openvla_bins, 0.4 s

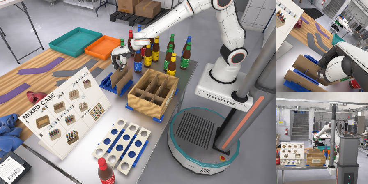R -124 -156 1129, -7 67 74, -87 -40 28, 0, tips 21 57 176, 33 76 178, 10 76 178, -14 58 84, -30 57 75. Base. Camera 859, 0 -70 -71

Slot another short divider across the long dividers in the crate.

128 93 91 128 128 128 0 128 128 128 128 128 128 128 128 128 127 128 126 128 129 126 128 128 128
